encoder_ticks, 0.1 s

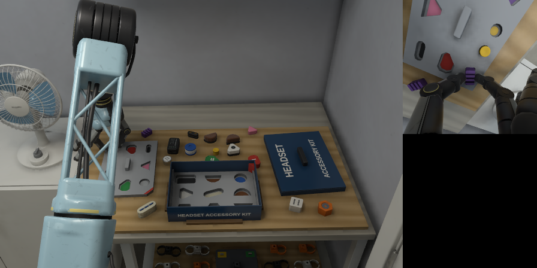R joints 19 50 22 88 -24 47 -91, 811 -53 52, 0 0 -100, -23 97 0, 17, tips 0 -21 176, 30 127 155, 0 19 179, -30 121 160. Torso joints 536. Base. Camera -302 -151 943, 77 -15 -63, -22 -98 -3
2262,2618,2302,3047,1779,2578,1015,17,0,-21,176,30,127,155,0,19,179,-30,121,160,536,0,0,2048

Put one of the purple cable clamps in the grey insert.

2261,2618,2302,3048,1778,2577,1015,3,0,-21,175,30,128,154,0,18,179,-30,123,159,536,0,0,2048
